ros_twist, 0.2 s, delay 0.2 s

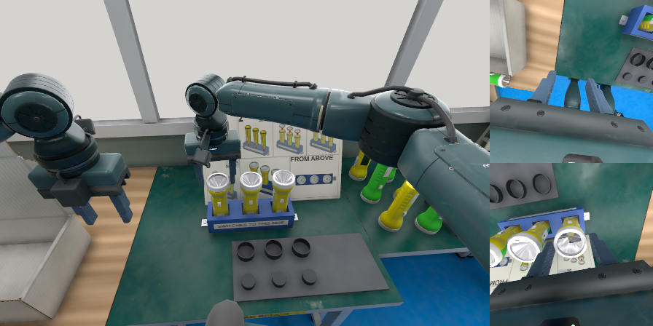R 509 33 172, 0 0 -100, -8 100 0, 61. L 379 216 221, 0 0 -100, -1 -100 0, 52. Base. Head -4 40. Camera 114 -6 551, 76 -5 -64, -7 -100 0

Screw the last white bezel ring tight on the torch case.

right_twist: {linear: {x: 0.000, y: 0.000, z: 0.000}, angular: {x: 0.00, y: 0.00, z: 1.49}}
right_gripper: {position: 0.061}
left_twist: {linear: {x: 0.000, y: 0.000, z: 0.000}, angular: {x: 0.00, y: 0.00, z: 0.00}}
left_gripper: {position: 0.052}
cmd_vel: {linear: {x: 0.000, y: 0.000}, angular: {z: 0.00}}
head: {pan: 0.00, tilt: 0.00}
